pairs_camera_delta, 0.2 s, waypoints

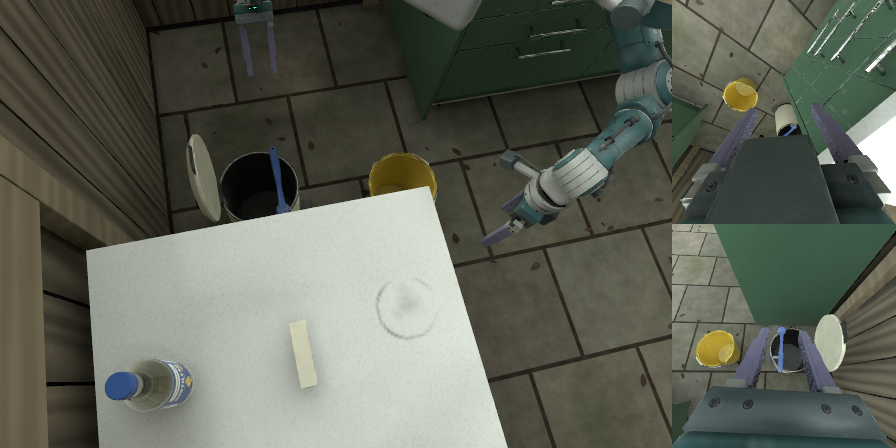R -167 -352 1084, 9 89 44, -99 14 -8, 43. L 308 0 907, -21 33 92, -58 72 -38, 80. Camera 1726, 6 -31 -95

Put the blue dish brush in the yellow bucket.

R: position x=-4 y=+5 z=+1 rotation rx=-2.0 ry=-1.2 rz=-0.9 | L: position x=+0 y=+0 z=+0
